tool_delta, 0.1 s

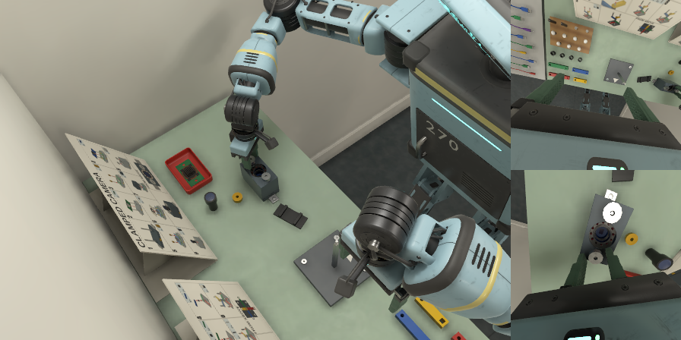R -117 1114 783, 0 100 0, -40 0 -92, 36. L 120 804 305, 0 100 0, -58 0 81, 110. Base. Camera 1208, -8 83 55, 100 9 0

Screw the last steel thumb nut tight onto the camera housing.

R500500500500500446500 L500500499500500500500 B500500500
